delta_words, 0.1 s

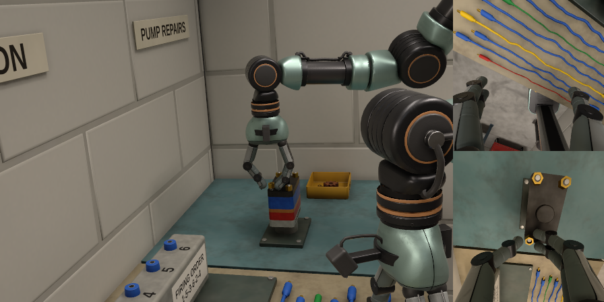R 65 378 1122, 1 100 0, 99 -1 -10, 16, tips 0 -17 146, 12 16 147, -12 16 147. L 158 358 486, 0 100 0, -18 0 98, 126, tips 0 75 145, 12 -74 147, -12 -74 147. Base. Camera 521, -2 26 97, 100 8 0

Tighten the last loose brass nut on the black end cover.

R right 0 tipaway 0 close 1t500499500i500501500m500500500 L right 0 B500500500
